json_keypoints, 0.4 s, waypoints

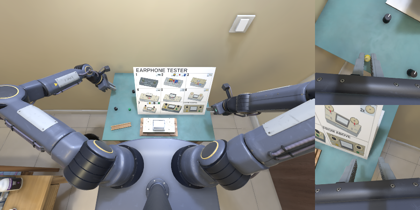R 359 -304 904, 38 18 -91, 41 -91 0, 47. L 533 287 833, 17 -40 -90, -92 -38 0, 13. Base. Head 0 63. Camera 36 1 1563, 45 0 -89, 0 -100 0
{"right": {"points": [312.7, -325.0, 1012.4, 344.9, -273.6, 903.6, 372.5, -334.2, 903.5]}, "left": {"points": [513.1, 335.2, 941.3, 517.7, 280.8, 833.2, 548.2, 293.5, 833.2]}, "base": [0.0, 0.0, 0.000], "head": [0.000, 1.099]}

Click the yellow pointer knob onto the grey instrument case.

{"right": {"points": [312.6, -325.3, 1012.3, 344.8, -273.9, 903.6, 372.3, -334.4, 903.4]}, "left": {"points": [455.3, 280.4, 973.8, 457.2, 228.6, 865.1, 476.6, 233.4, 865.0]}, "base": [0.1, 0.0, 0.000]}
